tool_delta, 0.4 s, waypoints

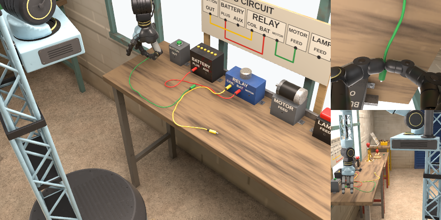R -154 1052 1581, 1 100 3, -79 -1 62, 0, tips 0 -14 158, 30 107 170, 0 8 159, -30 108 169. Base. Camera 1114, -5 66 75, 100 7 0

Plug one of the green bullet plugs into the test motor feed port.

R511405478499501501500t500510495i500499500m500486492r500497502 B500500500
